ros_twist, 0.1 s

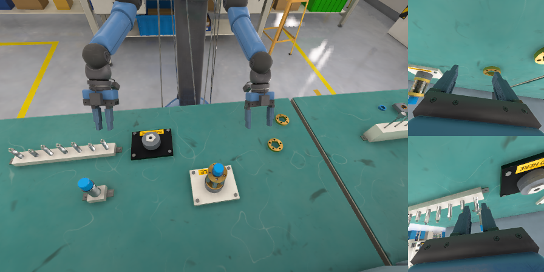R 565 -214 85, 63 7 -78, -12 99 0, 26. L 458 338 58, 59 16 -79, -26 97 0, 78. Camera 939 123 629, -57 1 -82, -8 99 7

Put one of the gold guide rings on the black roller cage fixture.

right_twist: {linear: {x: 0.000, y: 0.000, z: 0.000}, angular: {x: 0.00, y: 0.00, z: 0.00}}
right_gripper: {position: 0.026}
left_twist: {linear: {x: 0.032, y: 0.053, z: -0.023}, angular: {x: 0.00, y: 0.00, z: 0.00}}
left_gripper: {position: 0.078}
